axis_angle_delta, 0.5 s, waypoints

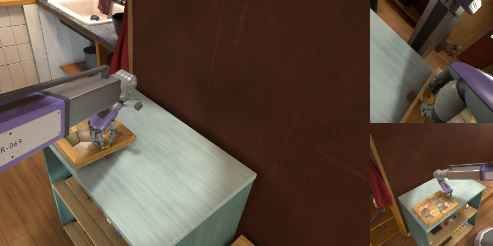R 470 409 50, 1 0 -100, -94 -34 0, 24, tips 15 24 122, 24 63 123, 7 63 124, -9 31 78, -18 32 70. Base. Camera 274 -362 719, 46 67 -58, 86 -50 10

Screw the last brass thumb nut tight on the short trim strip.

position: 0.1 0.2 0.0; rotation: 0.00 0.00 -1.00 71.0; gripper: 0.6; thumb: 0.1 1.5 -0.4; index: -0.1 -0.6 -0.1; middle: -0.1 -1.0 -0.3; ring: 0.0 -0.1 -0.4; little: 0.2 -0.1 -0.4
base: 0.0 0.0 0.0
